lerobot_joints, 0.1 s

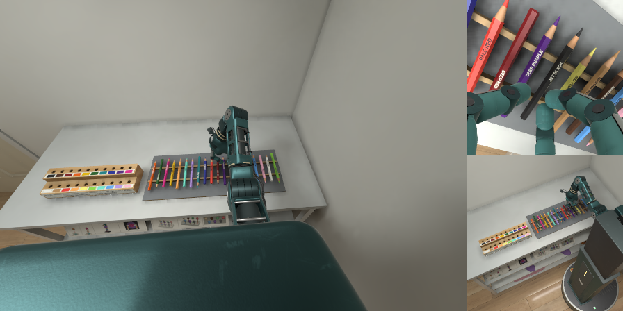R joints -89 50 60 33 -107 100, 49 541 89, 14 -1 -99, 99 0 14, 12, tips 0 -25 153, 8 5 153, -8 4 153. Torso joints 569. Base. Head 85 52. Camera 36 75 717, 5 61 -79, 100 -9 0
{"j1.pos": -89.4, "j2.pos": 50.1, "j3.pos": 59.7, "j4.pos": 33.5, "j5.pos": -107.4, "j6.pos": 100.3, "grip.pos": 8, "thumb_x.pos": 0.0, "thumb_y.pos": -25.1, "thumb_z.pos": 152.7, "index_x.pos": 8.0, "index_y.pos": 4.6, "index_z.pos": 152.9, "middle_x.pos": -7.7, "middle_y.pos": 4.4, "middle_z.pos": 152.9, "t1.pos": 569.3, "forward.pos": 0.0, "left.pos": 0.0, "turn_left.pos": 0.0, "pan.pos": 85.0, "tilt.pos": 51.9}

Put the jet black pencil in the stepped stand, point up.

{"j1.pos": -88.8, "j2.pos": 50.0, "j3.pos": 58.9, "j4.pos": 33.4, "j5.pos": -107.0, "j6.pos": 99.3, "grip.pos": 8, "thumb_x.pos": 0.0, "thumb_y.pos": -25.2, "thumb_z.pos": 152.7, "index_x.pos": 7.7, "index_y.pos": 3.9, "index_z.pos": 153.1, "middle_x.pos": -7.3, "middle_y.pos": 3.7, "middle_z.pos": 153.1, "t1.pos": 569.2, "forward.pos": 0.0, "left.pos": 0.0, "turn_left.pos": 0.0, "pan.pos": 84.9, "tilt.pos": 52.0}
